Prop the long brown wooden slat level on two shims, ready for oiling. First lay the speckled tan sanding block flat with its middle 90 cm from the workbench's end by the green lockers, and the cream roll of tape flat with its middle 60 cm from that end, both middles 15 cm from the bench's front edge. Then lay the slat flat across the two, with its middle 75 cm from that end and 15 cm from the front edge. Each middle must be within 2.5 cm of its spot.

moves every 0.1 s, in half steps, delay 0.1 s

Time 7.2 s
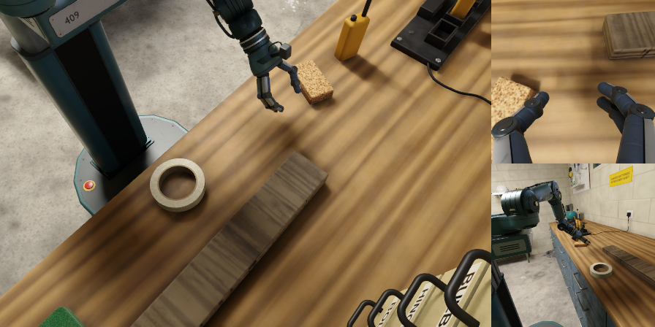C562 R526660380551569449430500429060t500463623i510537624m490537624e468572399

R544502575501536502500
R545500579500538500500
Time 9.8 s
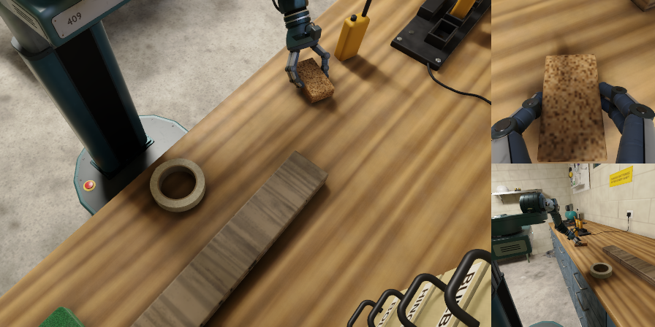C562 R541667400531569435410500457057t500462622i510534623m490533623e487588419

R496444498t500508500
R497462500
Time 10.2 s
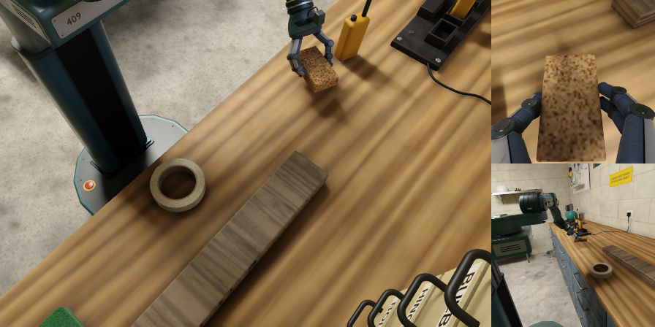C562 R541661400531569435410500457058t500461622i510533623m490533623e486582418

Rt500513499i500492499m500491499
R495498497
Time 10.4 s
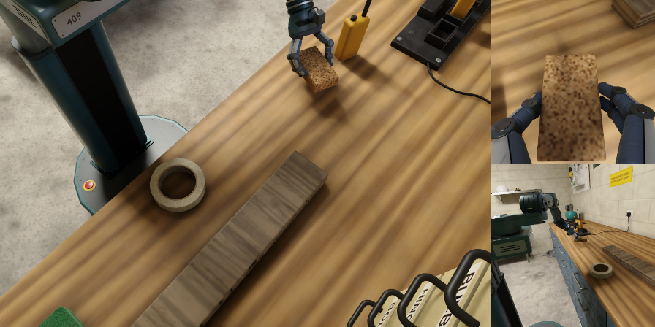C562 R541661400531569435410500457058t500461622i510533623m490533623e486582418

R481498479500498500500t500511499
R468496459500494500500
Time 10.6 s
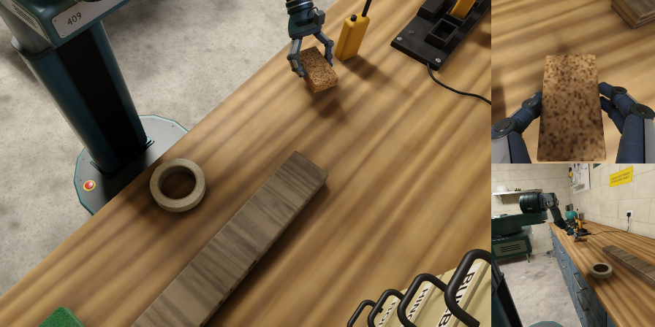C562 R539661397531569435410500456058t500461622i510533623m490533623e485581417

R455496439502488499500t500510499
R445496426500484500500m500492499
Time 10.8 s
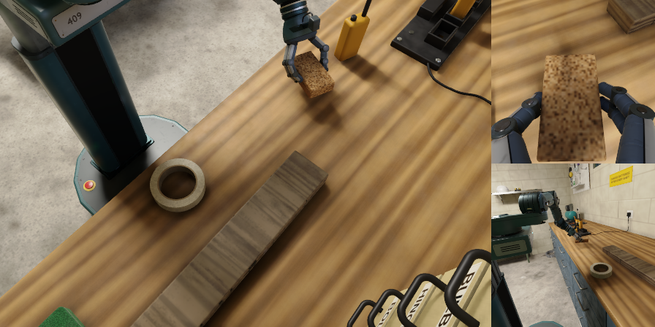C562 R534661390535569437412500452058t500461622i510533623m490533623e481578412

R438496421500482500500i500493499
R437496420500480500500e442476439
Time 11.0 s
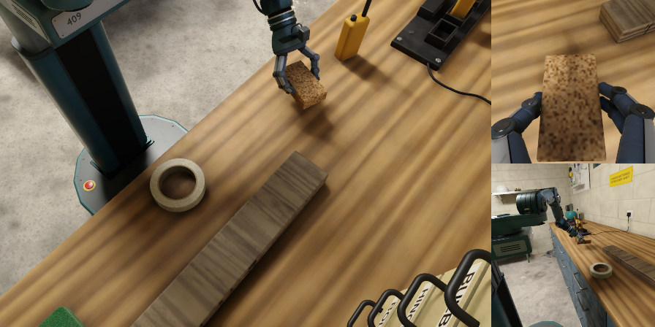C562 R528660381540569440416500445058t500461622i510533623m490533623e476574406

R437498417500480500500e438484434
R437498417500480500500
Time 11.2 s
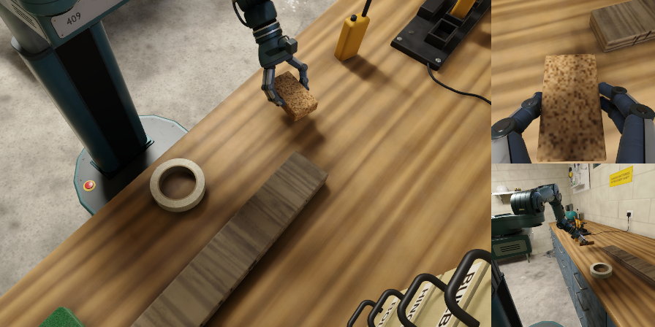C562 R523660375543569442420500440058t500461622i510534623m490533623e469572399

R437498417500480500500t500509500i500493500
R439498419500480500500
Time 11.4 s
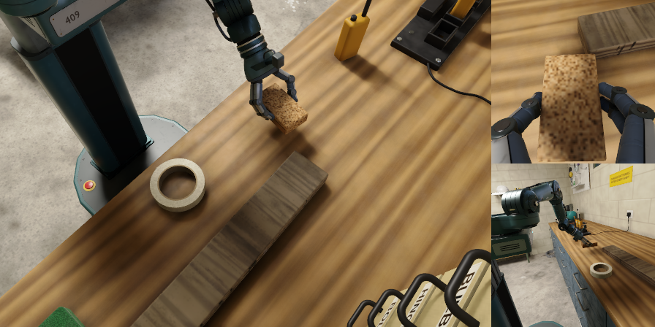C562 R515660364549569446426500433058t500461622i510534623m490533623e462570392

R440508420500480500500
R446522428500482500500t500512499
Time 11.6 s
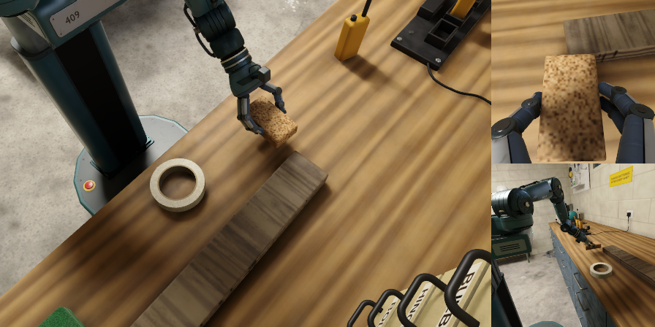C562 R510661357551569449430500429058t500461622i510533623m490533623e456570385

R460538450500488500500t500513499i500492499m500491499
R478548472500492500500i500491499
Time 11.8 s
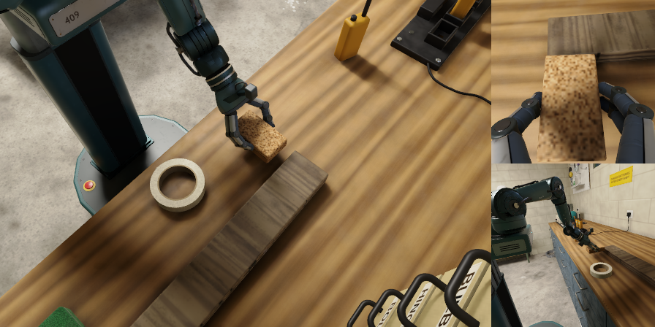C562 R505665351554569452433500426058t500462622i510534623m490533623e452573380

R491542489t500511499
R498528497500498500500t500508499i500494499m500493499
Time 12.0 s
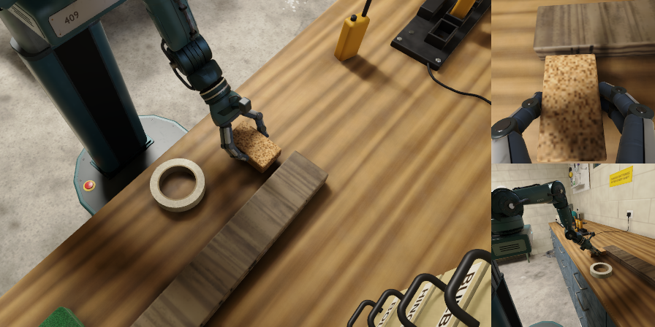C562 R504670350555569453435500424058t500462622i510533623m490533623e452577378

R500514500t500503500i500498500m500498500
R497506500t500499500i500501500m500501500
